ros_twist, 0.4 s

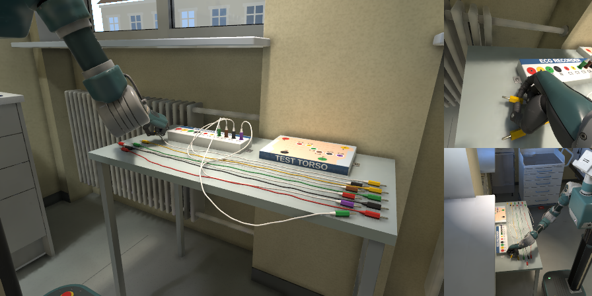R 526 -17 18, 24 30 -92, 83 -56 3, 1, tips 18 35 105, 19 57 107, 6 45 63, -10 41 57, -22 41 51. Base. Camera -287 -780 338, 82 47 -32, 49 -87 1

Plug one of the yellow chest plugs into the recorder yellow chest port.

twist: {linear: {x: 0.075, y: -0.106, z: 0.093}, angular: {x: -0.92, y: 0.27, z: 0.65}}
gripper: {position: 0.000}
thumb: {thumb_x: 0.000, thumb_y: 0.000, thumb_z: 0.000}
index: {index_x: -0.001, index_y: 0.002, index_z: 0.002}
middle: {middle_x: 0.000, middle_y: 0.000, middle_z: 0.000}
ring: {ring_x: 0.000, ring_y: 0.000, ring_z: 0.000}
little: {little_x: 0.000, little_y: 0.000, little_z: 0.000}
cmd_vel: {linear: {x: 0.000, y: 0.000}, angular: {z: 0.000}}
